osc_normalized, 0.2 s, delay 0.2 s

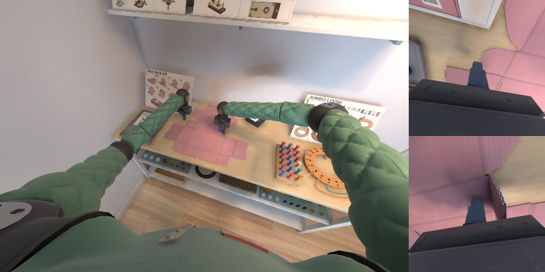R 841 -14 15, 0 0 -100, -19 -98 0, 0. L 898 271 46, 1 5 -100, -19 -98 -5, 0. Head 8 50. Camera 140 12 799, 63 9 -78, 14 -99 0

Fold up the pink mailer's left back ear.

[0.000, 0.000, 0.000, 0.000, 0.000, 0.000, 0.99, -0.007, 0.000, -0.153, 0.000, 0.000, 0.000, 0.99, 0.000, 0.000]
